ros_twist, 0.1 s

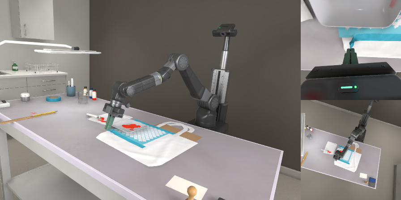R 758 -277 40, 34 -8 -94, 0 100 -8, 1. Camera 1458 490 450, -79 -57 -23, -59 80 7

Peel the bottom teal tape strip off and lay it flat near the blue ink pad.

twist: {linear: {x: -0.005, y: 0.024, z: 0.005}, angular: {x: -0.14, y: 0.00, z: 0.03}}
gripper: {position: 0.000}
